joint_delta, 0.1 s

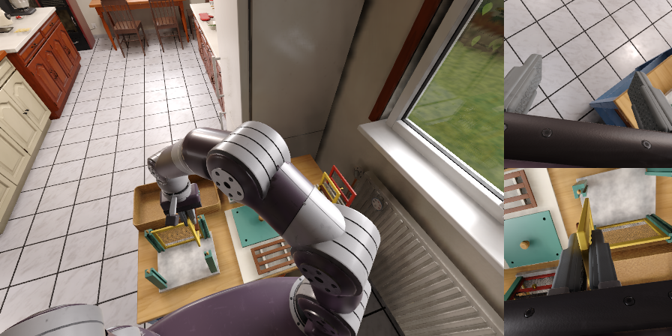R joints -37 15 34 81 3 54 36, 369 62 1181, -9 -1 -100, 1 100 -1, 10. L joints 104 -8 57 134 125 45 -4, 132 439 1120, 47 49 -73, 72 -69 0, 94. Torso joints 899. Base. Camera 15 -20 1772, 63 -19 -75, -29 -96 0

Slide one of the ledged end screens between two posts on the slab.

R496508507500499485494490 L501499500501499500500500 B500500500
